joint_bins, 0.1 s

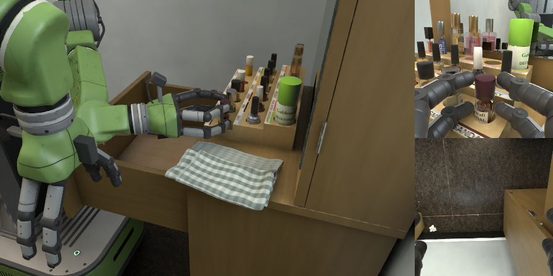R joints 24 -17 72 56 123 144 10, 454 -362 211, 0 0 -100, 0 100 0, 126, tips 19 -74 146, 18 74 147, -18 74 146, -18 -74 147. L joints -53 22 13 41 -60 -101 -134, 581 -55 230, 86 51 0, 51 -86 0, 24, tips 18 21 146, 18 -19 146, -18 -20 146, -18 21 146. Torso joints 617. Base. Camera 725 -613 564, -24 78 -57, 95 30 1

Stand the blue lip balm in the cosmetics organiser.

128 128 128 128 128 128 128 255 128 128 128 128 128 128 128 128 128 128 128 128 126 125 131 131 130 126 126 49 128 128 128 128 128 128 128 128 128 128 128 128 128 128 128 128
